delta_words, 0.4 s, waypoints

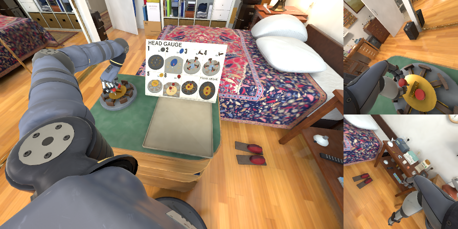R 476 260 163, 0 100 0, 97 0 23, 96, tips 15 -12 123, 21 106 124, 4 106 125, -13 107 122, -28 104 102. L -322 473 578, 0 100 0, 70 0 72, 18, tips 15 -30 124, 23 -63 125, 6 -63 125, -10 -42 56, -22 -42 51. Base. Camera 554, 0 77 64, 100 0 0

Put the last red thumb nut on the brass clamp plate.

R near 1 L down 6 cw 1 close 14t500489497i499505499m500506498r500501501l500500500 B500500500
